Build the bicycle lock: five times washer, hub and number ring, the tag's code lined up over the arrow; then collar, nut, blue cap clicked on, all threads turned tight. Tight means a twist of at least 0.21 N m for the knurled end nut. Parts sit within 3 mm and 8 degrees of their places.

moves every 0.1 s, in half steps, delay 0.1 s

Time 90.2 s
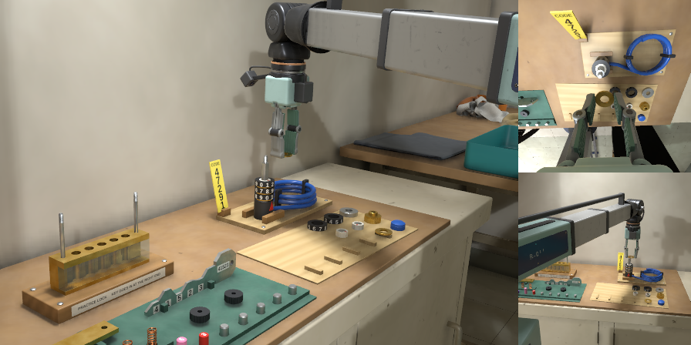C516 R511567528501600500560500580031e523511506

R475504514
R491512505
R501512502
R500508500
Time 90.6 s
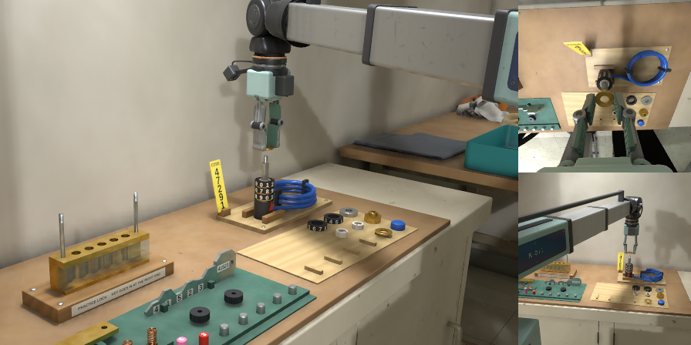C516 R505567531500600500560500580031e517511510

R500504500
hold
hold
R500506500
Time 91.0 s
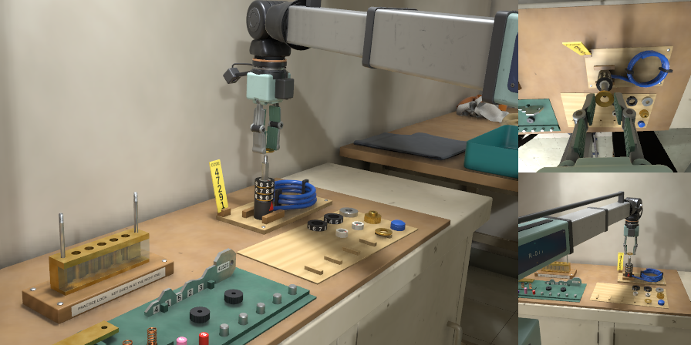C516 R505567531500600500560500580031e517511510

R500512500499500498500
R500522500
R500526500
R500526500
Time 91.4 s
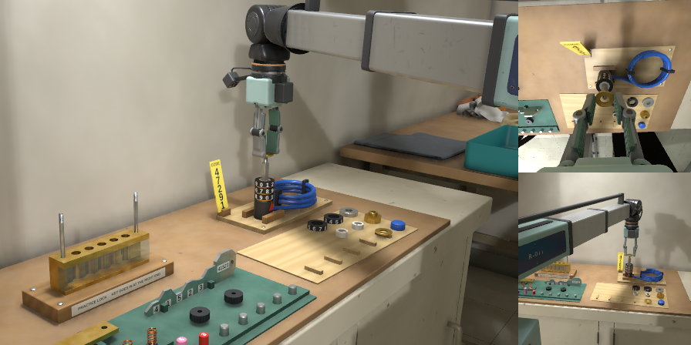C516 R505571531501600500560500580031e517514510

R500520500
R500514500
R500508500
R500504500
